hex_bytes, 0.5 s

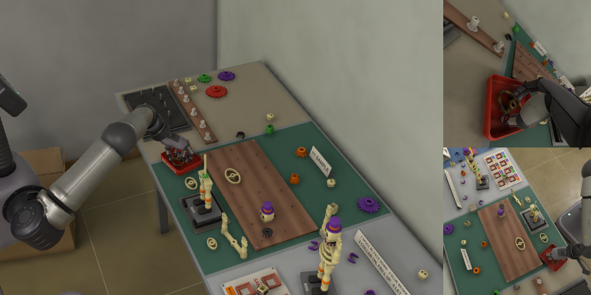R -125 1237 1366, 0 100 -1, 100 0 -6, 38, tips 13 13 105, 20 63 105, 6 63 105, -9 35 47. Base. Camera 1245, 1 66 75, 100 -1 0

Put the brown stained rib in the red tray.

8008008008008008006C27F170481D80789E80F804891818800800800800800800
